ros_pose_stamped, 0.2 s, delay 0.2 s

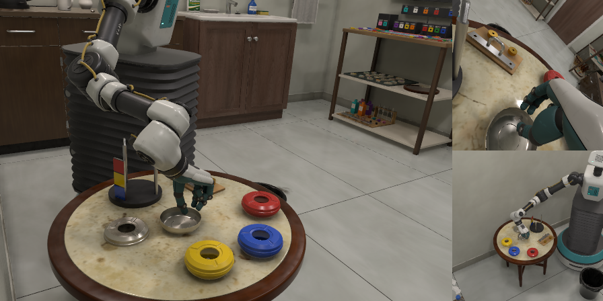R 452 -490 544, 2 3 -100, 40 92 4, 20, tips 15 29 124, 24 65 125, 6 65 125, -10 40 66, -22 39 60. Base. Camera 791 -1237 1030, -30 87 -38, 93 35 6
pose: {position: {x: 0.4515, y: -0.4898, z: 0.5438}, orientation: {x: 0.204, y: 0.979, z: 0.017, w: 0.006}}
gripper: {position: 0.0204}
thumb: {thumb_x: 0.0151, thumb_y: 0.0292, thumb_z: 0.1244}
index: {index_x: 0.0239, index_y: 0.0646, index_z: 0.1254}
middle: {middle_x: 0.0062, middle_y: 0.0646, middle_z: 0.1252}
ring: {ring_x: -0.0096, ring_y: 0.0400, ring_z: 0.0655}
little: {little_x: -0.0215, little_y: 0.0390, little_z: 0.0598}
base: {forward: 0.0000, left: 0.0000, turn_left: 0.000}

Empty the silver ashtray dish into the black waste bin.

pose: {position: {x: 0.4551, y: -0.4813, z: 0.5419}, orientation: {x: 0.190, y: 0.975, z: 0.111, w: 0.022}}
gripper: {position: 0.0120}
thumb: {thumb_x: 0.0151, thumb_y: 0.0342, thumb_z: 0.1239}
index: {index_x: 0.0234, index_y: 0.0610, index_z: 0.1249}
middle: {middle_x: 0.0062, middle_y: 0.0611, middle_z: 0.1247}
little: {little_x: -0.0214, little_y: 0.0390, little_z: 0.0599}
